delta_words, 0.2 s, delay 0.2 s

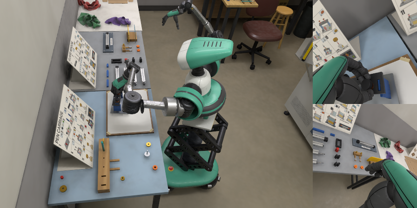R 167 958 1683, 0 100 -1, -92 0 38, 96, tips 15 -12 123, 21 106 124, 4 106 125, -13 107 122, -28 104 102. L -180 1189 1201, 0 100 1, 94 -1 35, 20, tips 15 -29 125, 24 -65 125, 6 -64 126, -10 -41 66, -21 -39 59. Base. Camera 1286, 5 73 68, 100 -6 0

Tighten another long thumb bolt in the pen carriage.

R near 1 L right 0 cw 12 close 18t502485495i499506498m500507497r500500498l500500498 B500500500
